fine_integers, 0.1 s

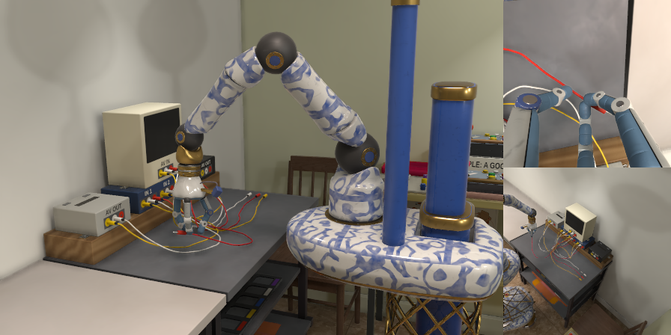R 471 166 97, 0 12 -99, 61 79 9, 15, tips 0 -34 147, 6 -1 143, -6 0 143. Base. Camera -211 1329 608, 38 -89 -25, -92 -39 -2
47122,16604,9665,-9879,-29319,-1777,1524,0,-3413,14664,630,-90,14288,-636,-28,14288,0,0,0

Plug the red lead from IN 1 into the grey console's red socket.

49419,15876,10235,-12071,-28463,-1947,1320,0,-3430,14693,-502,-201,13652,478,-170,13664,17,0,-3
